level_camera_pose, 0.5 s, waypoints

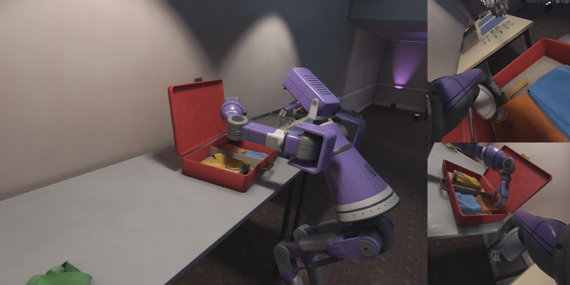R 486 421 1799, -9 100 -2, -97 -9 -22, 30, tips 15 25 124, 21 69 125, 4 69 125, -13 69 122. L 181 500 1658, -6 99 -10, -51 -11 -85, 34, tips 15 -22 124, 20 -71 126, 4 -71 125, -13 -72 121. Base. Camera 604, 3 31 95, 100 -9 0
R622605700491600498403491478030t500500500i500500500m500500500r500500500 L545625665494599490449489415034t500500500i500500500m500500500r500500500 B500500500

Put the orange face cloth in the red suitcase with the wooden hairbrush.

Rr500499500 L545618662497600495449494414034i500499500
